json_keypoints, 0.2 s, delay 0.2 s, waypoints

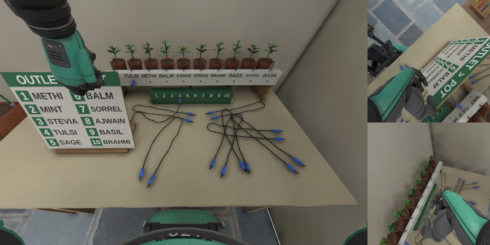R 583 -28 475, 52 51 -68, 18 -85 -50, 14, tips 17 27 106, 17 68 108, 6 43 74, -10 40 66, -21 39 60. L 445 239 317, 77 6 -64, 64 -22 74, 14, tips 17 -27 106, 17 -67 107, 7 -44 74, -10 -40 66, -22 -39 60. Base. Head 0 43. Camera 136 0 490, 64 0 -77, 0 -100 0
{"right": {"points": [521.2, -89.1, 557.1, 580.4, -13.1, 483.5, 586.6, -42.1, 466.6], "thumb": [17.0, 26.6, 106.2], "index": [17.1, 68.2, 108.1], "middle": [6.2, 43.3, 73.9], "ring": [-10.0, 40.4, 65.9], "little": [-21.1, 38.9, 59.5]}, "left": {"points": [353.2, 230.8, 393.5, 455.7, 234.8, 329.0, 434.3, 242.3, 304.2], "thumb": [16.9, -26.8, 106.0], "index": [17.3, -67.4, 107.4], "middle": [6.5, -43.6, 74.5], "ring": [-10.0, -40.2, 65.9], "little": [-21.6, -39.1, 59.8]}, "base": [0.0, 0.0, 0.000], "head": [0.001, 0.750]}

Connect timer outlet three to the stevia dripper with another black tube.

{"right": {"points": [520.6, -88.6, 559.8, 579.9, -12.2, 486.5, 586.4, -42.0, 469.1], "thumb": [16.7, 26.7, 106.9], "index": [16.9, 68.3, 108.2], "middle": [6.2, 43.5, 73.7], "ring": [-10.0, 40.4, 66.0], "little": [-20.9, 38.9, 59.6]}, "left": {"points": [352.1, 227.1, 392.5, 454.0, 233.4, 327.3, 432.3, 240.4, 302.7], "thumb": [16.9, -26.8, 106.5], "index": [17.8, -67.4, 107.9], "middle": [6.5, -43.7, 73.8], "ring": [-10.1, -40.2, 65.2], "little": [-21.1, -39.3, 59.0]}, "base": [0.0, -0.7, 0.000]}
